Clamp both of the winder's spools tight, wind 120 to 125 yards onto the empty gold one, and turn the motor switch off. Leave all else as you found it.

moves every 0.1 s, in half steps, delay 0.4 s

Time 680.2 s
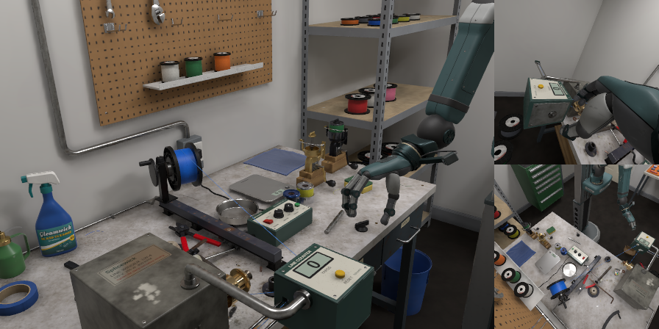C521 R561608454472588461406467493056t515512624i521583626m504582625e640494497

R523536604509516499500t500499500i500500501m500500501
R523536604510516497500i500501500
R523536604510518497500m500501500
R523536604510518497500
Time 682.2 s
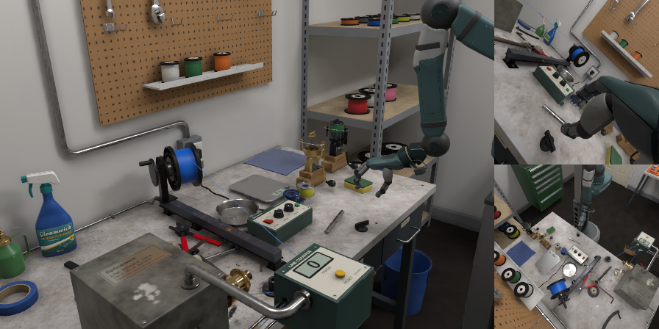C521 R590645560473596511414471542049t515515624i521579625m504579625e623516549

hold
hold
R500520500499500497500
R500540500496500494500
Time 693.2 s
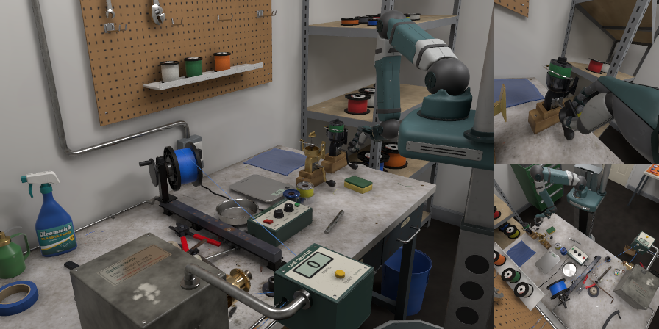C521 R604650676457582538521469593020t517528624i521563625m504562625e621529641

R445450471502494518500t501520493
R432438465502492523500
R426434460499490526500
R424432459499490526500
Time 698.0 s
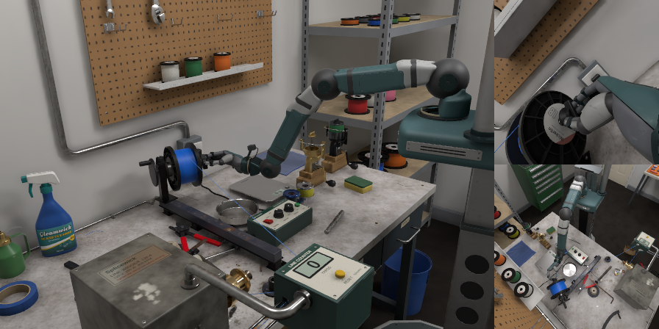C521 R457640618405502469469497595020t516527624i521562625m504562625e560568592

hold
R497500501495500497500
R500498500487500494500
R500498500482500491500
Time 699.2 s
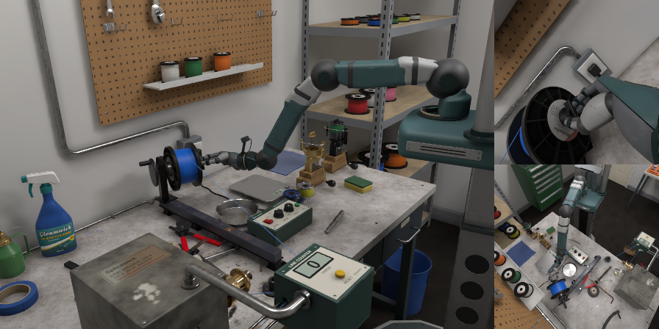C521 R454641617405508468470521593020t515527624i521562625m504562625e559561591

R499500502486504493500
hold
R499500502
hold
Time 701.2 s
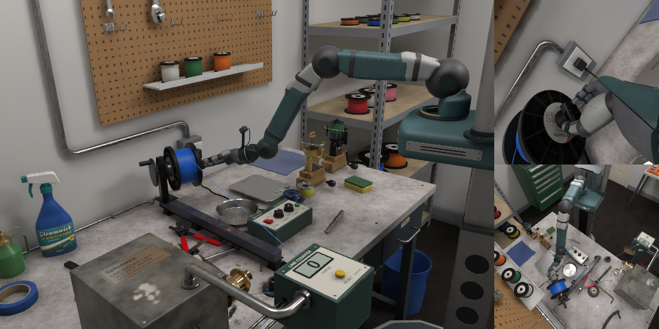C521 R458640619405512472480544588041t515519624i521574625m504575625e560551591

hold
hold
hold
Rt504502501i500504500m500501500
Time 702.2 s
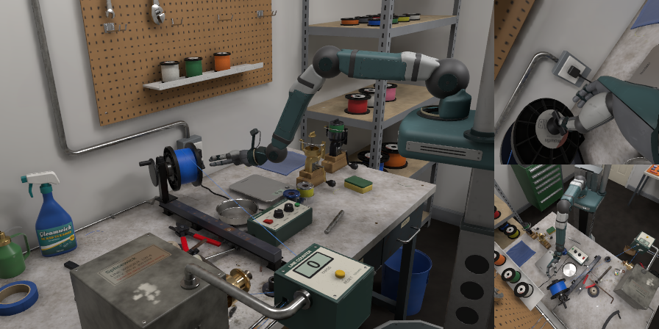C521 R465641622403506475480542588043t533527625i522587626m504583627e561551593

Rt494510492i499499501m500501499
Rt497495505i493477518m500479513
Rt493479513i490449525m500432513
Rt481465512i493425518m501406480
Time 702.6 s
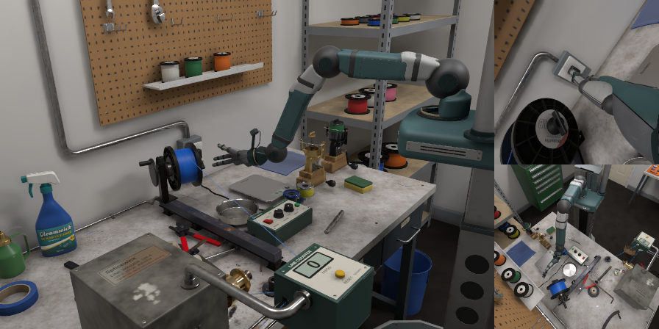C521 R464641622403506475480542588031t565596579i526639602m504645610e561551593

Rt470456501i498433505m502425454
Rt472462496i501460497m502466455
Rt481478494i501485497m501493478
Rt491490498i500495499m501499492
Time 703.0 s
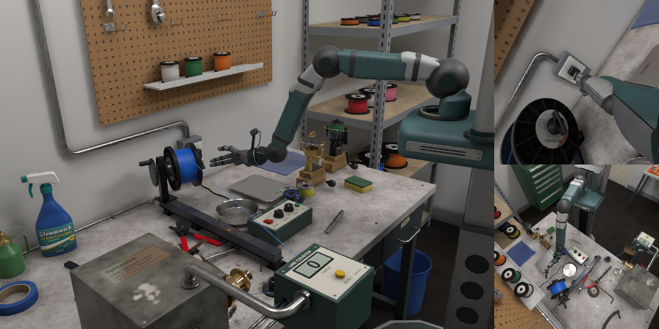C521 R464641622403506475480542588000t555589586i518604625m504598626e561551593

Rt497497498i500496499m500500497
R497508498t498498499i500498499
R487524491502498501500t498498499i500498499
R474532485502496501500t499499499
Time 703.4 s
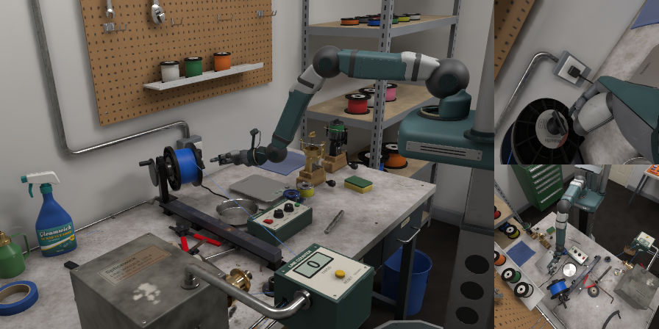C521 R464641622403506475480542588000t524548583i517552626m506544576e561551593

R466530480500496500500t499500498i500501500
R463518480500496500500i500502501
R466506482500496500500i500502501
R479496481501496498500
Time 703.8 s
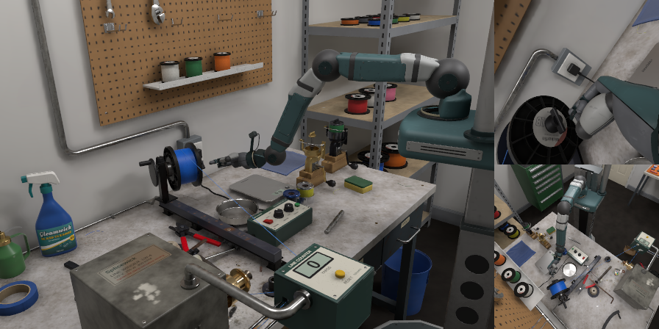C521 R463644620404506474479541588000t522544582i517547624m506544574e560554593

R497490476501496498500
R509482475500496500500
R512476479
R507468486
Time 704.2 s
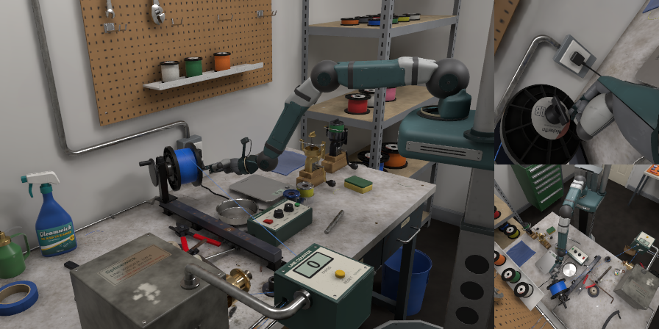C521 R455647616405506470475541588000t521544580i518548625m506544574e559562590

R502464494i500498499
R497462505
R491468513500502500500
R488476521i500498500
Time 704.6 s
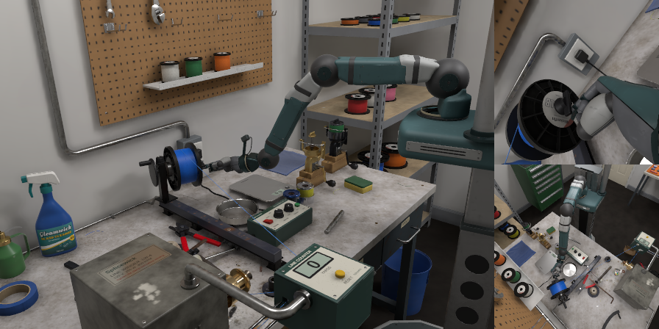C521 R457644612405506469474541587000t521544580i517550625m506544574e558557588

R484484528500504500500i500499500
R485496531i500498499
R484508531500504500500i500501500
R488518526i499503501
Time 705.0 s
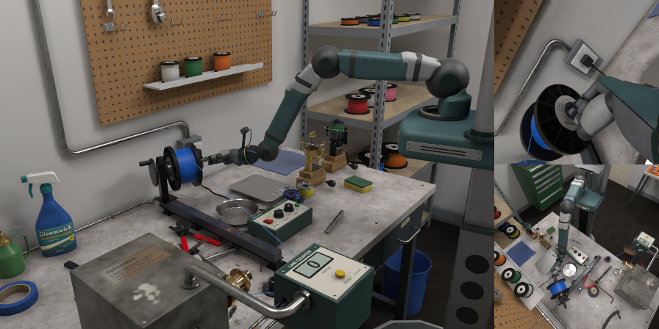C521 R456637613405506469474541587000t521544580i517547624m506544574e559551588

R491526521500502500500i499505502
R494532513
R499536504i499503501
R503534495
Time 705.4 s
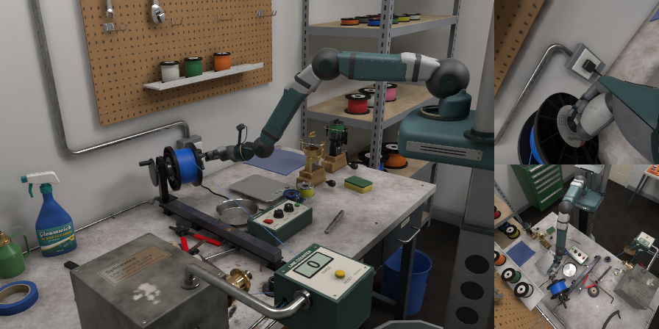C521 R452636619404506472476541588000t521544580i518544623m506544574e559552590

R509530487500498500500
R513524477
R514514471500496500500
R515502469
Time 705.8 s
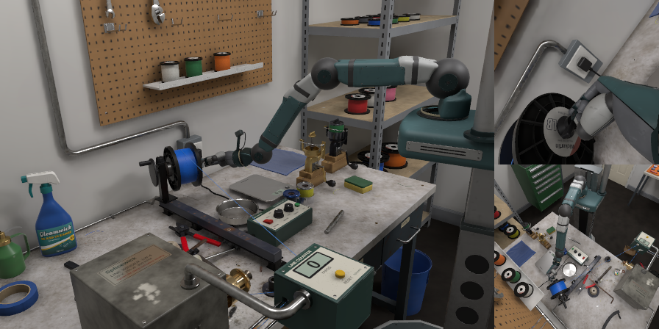C521 R451643621404506472477541588000t521544580i517548625m506544574e559560591

R515490469500496500500i500499499
R513478473i500498499
R509472479500498500500i500498499
R503466488i499502501
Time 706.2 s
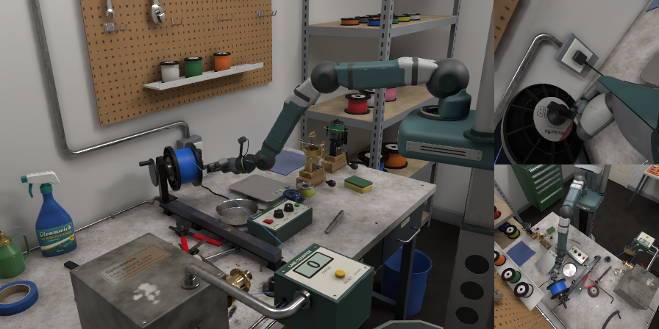C521 R454647616405506470475541588000t521544580i517550625m506544574e559562590

R499464497
R494464508i499500500
R488468518500502500500i500497499
R485478526
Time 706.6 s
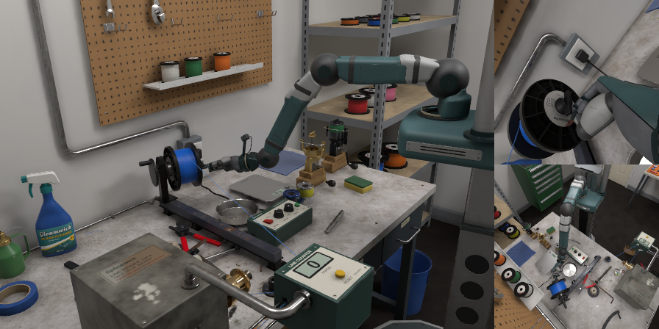C521 R456643611405506468474542587000t521544580i517550625m506544574e558556588

R484488531500504500500i501496498
R484502531i500497499
R484512528500504500500i500497499
R486522524
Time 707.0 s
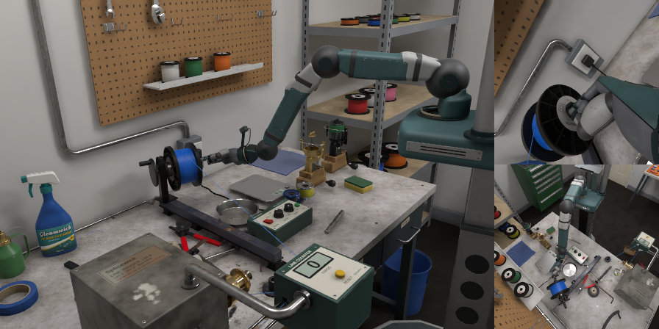C521 R455636614405506470475542587000t521544580i517547624m506544574e559550589

R492528519i500502500
R498532511
R502536501i499504501
R506534492i499502501
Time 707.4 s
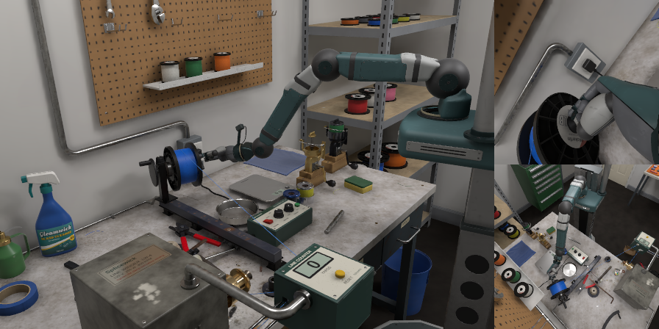C521 R452637619404506471476542588000t521544580i518543623m506544574e559553590

R509528482500498500500i499502501
R512518479
R509510482500498500500i500499500
R507502486i500498499
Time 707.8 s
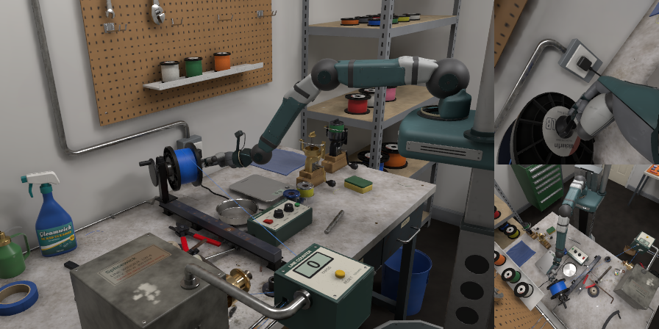C521 R451644620404506472477542588000t521544580i518545623m506544574e559561591

R507500486500498500500i501496498
R506498484i501495498
R507498483500498500500i500498499
R508496484i501492497
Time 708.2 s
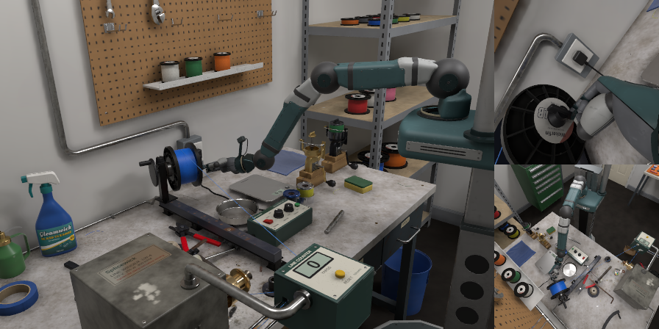C521 R453647617405506471476542588000t521544580i517548625m506544574e559563590

R507496483500498500500i502490496
R506496484i502487495
Ri502485494
Ri502484494
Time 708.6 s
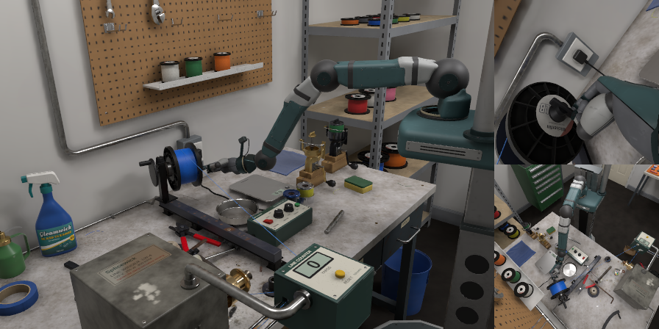C521 R454646615405506470475542587000t521544580i516553626m506544574e559561589

Ri503482493
Ri504480492
Ri504479491
R503496488
R504492486
R506490484
hold
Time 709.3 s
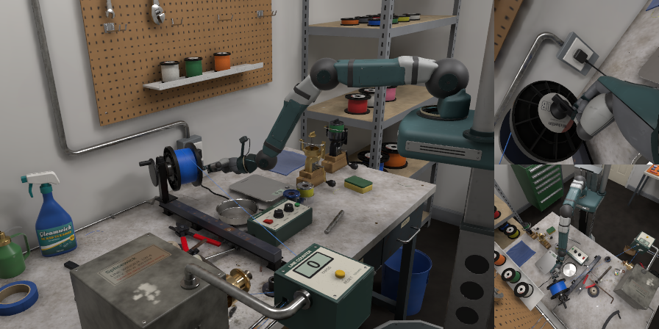C521 R455646614405506469475542587000t521544580i516554626m506544574e559560589

R504492486502498501500i504478491
hold
Ri505474490
Ri504477491
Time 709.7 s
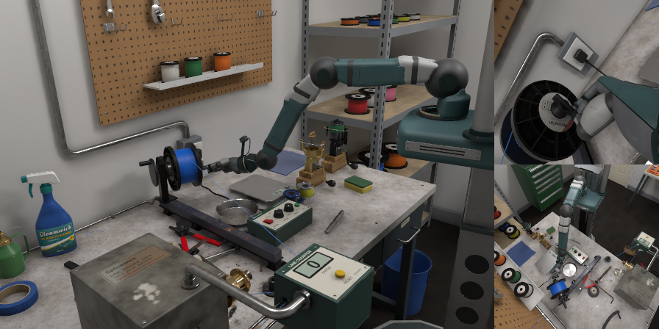C521 R455646613405506469475542587000t521544580i516556627m506544574e558559589

Ri505475490
Ri504476490
R503490488
R504490486i504476490
Ri503476490
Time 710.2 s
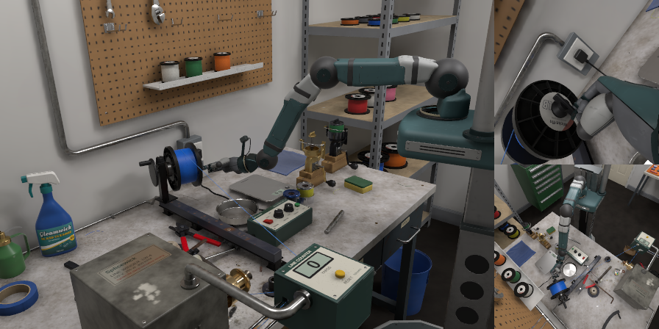C521 R455645613405506469474542587000t521544580i516557627m506544574e558558589

Ri503473490
Ri503475490
Ri505474490
R502492487i505475490
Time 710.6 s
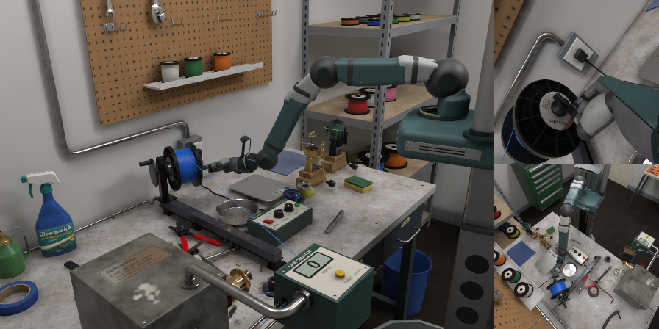C521 R455645613405506469474542587000t521544580i518559627m506544574e558558589

R500496493i505474490
R496504507500500500500
R501510517500502500500i505476491
R515512524500504500500
R538502523506504499500i503484493
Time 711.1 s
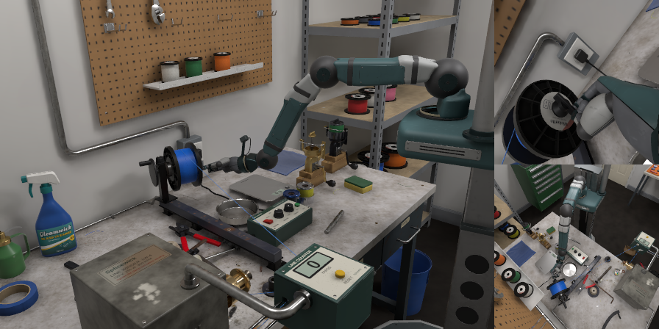C521 R455645613405506469474542587000t521544580i515559627m506544574e558558589

R560486514512502496500
R559468487521494490500i500500501
R538454451534484482500i499507504
R519444424542474480500i498508504
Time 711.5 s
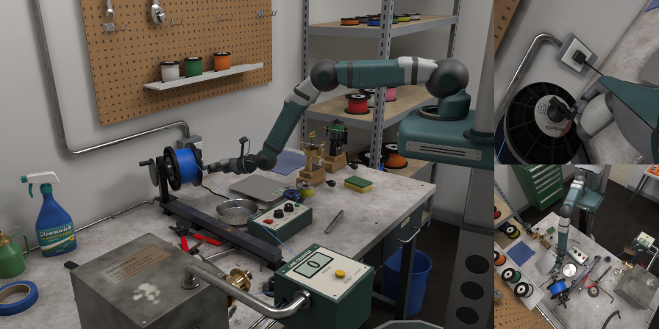C521 R455647616405506471476542588000t521544580i517546624m506544574e559561590

R513440415545472479500i499505502
R513440415545470479500i499502501
R512442414545468479500i500503501
R509446415544468481500
